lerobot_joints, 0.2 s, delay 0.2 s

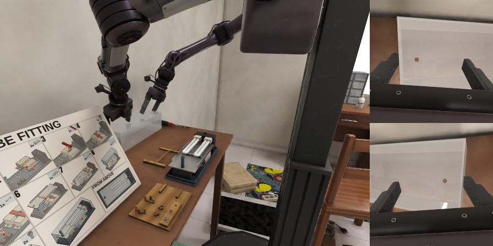R joints 66 36 -96 78 -37 -11 -59, 586 -108 142, 33 33 -88, 9 -94 -32, 104. L joints 66 32 -95 74 -41 -15 -59, 594 101 138, 33 -25 -91, -10 -97 23, 105. Torso joints 918. Base. Camera 23 727 454, 37 -86 -35, -91 -40 2
{"right_j1.pos": 65.6, "right_j2.pos": 36.2, "right_j3.pos": -96.0, "right_j4.pos": 77.9, "right_j5.pos": -36.9, "right_j6.pos": -10.5, "right_j7.pos": -58.9, "right_grip.pos": 95, "left_j1.pos": 66.2, "left_j2.pos": 31.6, "left_j3.pos": -95.4, "left_j4.pos": 74.4, "left_j5.pos": -41.4, "left_j6.pos": -14.6, "left_j7.pos": -59.4, "left_grip.pos": 96, "t1.pos": 918.2, "forward.pos": 0.0, "left.pos": 0.0, "turn_left.pos": 0.0}

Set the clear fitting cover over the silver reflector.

{"right_j1.pos": 69.0, "right_j2.pos": 45.7, "right_j3.pos": -95.7, "right_j4.pos": 98.1, "right_j5.pos": -41.0, "right_j6.pos": -16.5, "right_j7.pos": -51.7, "right_grip.pos": 94, "left_j1.pos": 69.2, "left_j2.pos": 42.3, "left_j3.pos": -94.4, "left_j4.pos": 96.2, "left_j5.pos": -46.7, "left_j6.pos": -21.1, "left_j7.pos": -50.3, "left_grip.pos": 95, "t1.pos": 917.9, "forward.pos": 0.0, "left.pos": 0.0, "turn_left.pos": 0.0}
